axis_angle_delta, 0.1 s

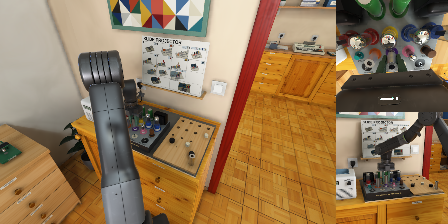R 642 -125 108, 0 0 -100, -76 -65 0, 26. Base. Camera -86 -34 689, 75 -31 -58, -38 -92 0

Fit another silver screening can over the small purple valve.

position: 0.0 0.0 -1.4; rotation: 0.48 -0.87 0.02 0.1; gripper: 0.0
